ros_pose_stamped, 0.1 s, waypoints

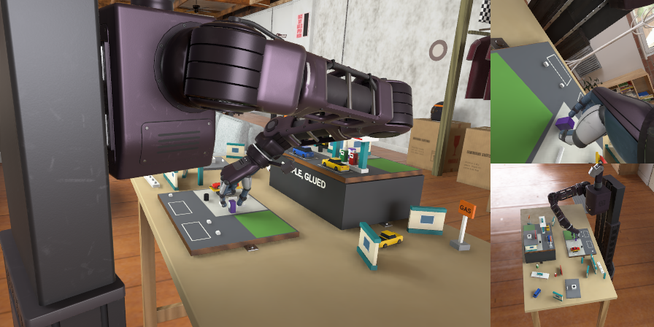R 294 113 887, 5 27 -96, -96 29 3, 15, tips 12 19 105, 13 57 105, 6 37 56, -8 35 49, -19 35 45. Base. Camera -191 -519 1187, 62 75 -25, 78 -63 3
pose: {position: {x: 0.2938, y: 0.1127, z: 0.8873}, orientation: {x: -0.589, y: 0.797, z: 0.094, w: 0.099}}
gripper: {position: 0.0151}
thumb: {thumb_x: 0.0123, thumb_y: 0.0192, thumb_z: 0.1048}
index: {index_x: 0.0125, index_y: 0.0573, index_z: 0.1054}
middle: {middle_x: 0.0056, middle_y: 0.0366, middle_z: 0.0561}
ring: {ring_x: -0.0081, ring_y: 0.0349, ring_z: 0.0495}
little: {little_x: -0.0185, little_y: 0.0348, little_z: 0.0449}
base: {forward: 0.0000, left: 0.0000, turn_left: 0.000}

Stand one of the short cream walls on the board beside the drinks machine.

pose: {position: {x: 0.2935, y: 0.1129, z: 0.8875}, orientation: {x: -0.589, y: 0.797, z: 0.094, w: 0.098}}
gripper: {position: 0.0133}
thumb: {thumb_x: 0.0123, thumb_y: 0.0215, thumb_z: 0.1048}
index: {index_x: 0.0124, index_y: 0.0573, index_z: 0.1054}
middle: {middle_x: 0.0055, middle_y: 0.0365, middle_z: 0.0576}
ring: {ring_x: -0.0082, ring_y: 0.0347, ring_z: 0.0512}
little: {little_x: -0.0184, little_y: 0.0340, little_z: 0.0467}
base: {forward: 0.0000, left: -0.0006, turn_left: 0.000}
